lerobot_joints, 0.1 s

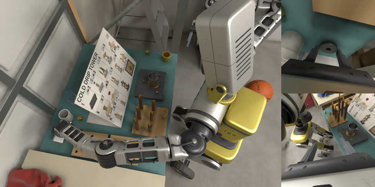R joints 45 115 -43 127 -20 80 -89, 230 -263 259, -14 78 -61, 99 16 -1, 76. L joints 90 40 -124 44 -81 40 -149, 653 462 24, 46 18 -87, -37 93 0, 57. Torso joints 286. Base. Camera 112 405 971, 28 -36 -89, -85 -53 -5
{"right_j1.pos": 45.5, "right_j2.pos": 114.8, "right_j3.pos": -42.6, "right_j4.pos": 126.8, "right_j5.pos": -20.2, "right_j6.pos": 79.6, "right_j7.pos": -88.7, "right_grip.pos": 69, "left_j1.pos": 89.9, "left_j2.pos": 40.1, "left_j3.pos": -123.5, "left_j4.pos": 44.3, "left_j5.pos": -80.6, "left_j6.pos": 40.1, "left_j7.pos": -149.3, "left_grip.pos": 52, "t1.pos": 286.5, "forward.pos": 0.0, "left.pos": 0.0, "turn_left.pos": 0.0}

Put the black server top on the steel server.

{"right_j1.pos": 45.5, "right_j2.pos": 114.9, "right_j3.pos": -42.7, "right_j4.pos": 126.8, "right_j5.pos": -20.2, "right_j6.pos": 79.6, "right_j7.pos": -88.8, "right_grip.pos": 69, "left_j1.pos": 91.0, "left_j2.pos": 40.6, "left_j3.pos": -123.7, "left_j4.pos": 45.3, "left_j5.pos": -81.0, "left_j6.pos": 40.7, "left_j7.pos": -148.9, "left_grip.pos": 43, "t1.pos": 286.5, "forward.pos": -0.2, "left.pos": 0.0, "turn_left.pos": 0.0}
